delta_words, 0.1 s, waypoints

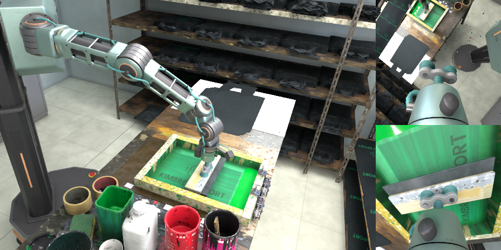R 102 749 869, 0 100 2, -41 2 -91, 0. L -236 162 1449, 20 87 -45, -97 23 2, 40. Camera 787, 2 53 84, 100 -4 0

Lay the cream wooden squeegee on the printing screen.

R down 4 away 1 tipnear 1 ccw 1 L right 0
